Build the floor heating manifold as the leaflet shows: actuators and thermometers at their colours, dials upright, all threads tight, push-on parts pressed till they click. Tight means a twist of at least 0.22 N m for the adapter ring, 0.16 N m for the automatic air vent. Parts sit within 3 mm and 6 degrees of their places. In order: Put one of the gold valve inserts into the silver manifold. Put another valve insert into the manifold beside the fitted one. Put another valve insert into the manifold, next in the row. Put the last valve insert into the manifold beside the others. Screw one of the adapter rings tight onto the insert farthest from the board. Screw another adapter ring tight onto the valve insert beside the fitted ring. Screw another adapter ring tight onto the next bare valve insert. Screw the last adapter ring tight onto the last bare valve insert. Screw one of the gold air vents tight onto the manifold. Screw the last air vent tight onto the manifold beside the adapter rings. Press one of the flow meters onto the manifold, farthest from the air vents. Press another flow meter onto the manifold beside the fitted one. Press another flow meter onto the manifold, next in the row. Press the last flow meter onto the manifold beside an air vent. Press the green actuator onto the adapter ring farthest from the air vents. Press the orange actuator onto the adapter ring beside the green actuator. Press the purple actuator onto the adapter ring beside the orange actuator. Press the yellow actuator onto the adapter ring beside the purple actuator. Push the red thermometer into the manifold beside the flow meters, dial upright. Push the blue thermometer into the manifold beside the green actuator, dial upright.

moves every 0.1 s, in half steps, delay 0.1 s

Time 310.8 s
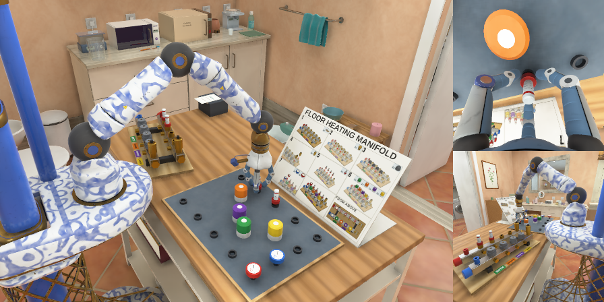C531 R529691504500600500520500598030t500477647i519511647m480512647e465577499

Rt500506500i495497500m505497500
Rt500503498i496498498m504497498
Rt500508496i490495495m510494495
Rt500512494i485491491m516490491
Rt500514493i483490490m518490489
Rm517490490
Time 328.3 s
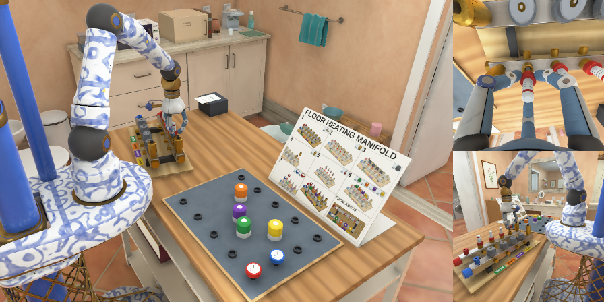C531 R450668563500600500523500597023t500479646i517509646m484508647e414554511

R499514498499500498500
R502520499
R500522500
R499514498
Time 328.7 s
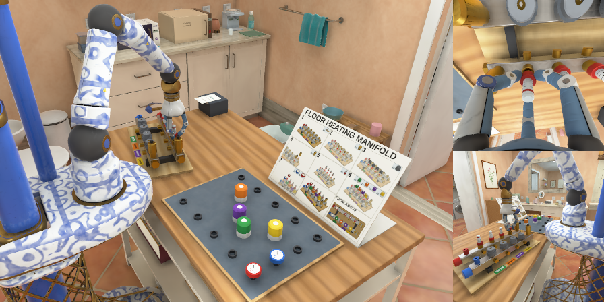C531 R450672563501600500523500597023t500479646i517509646m484508647e414555512

R499506498
hold
hold
R500506500t500510495i487493493m513492493
R500512500t500512495i485492492m515491492
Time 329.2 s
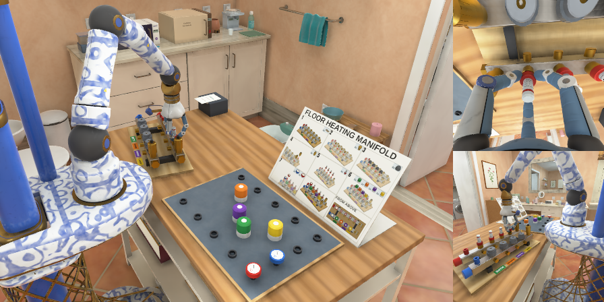C531 R450673563501600500523500597023t500479646i517509646m484508647e415555513

R500516500i485491492
R500518500t500512495m515491491
R500520500t500513494i484491492m516490491
R500524500t500515493i482490490m518489489
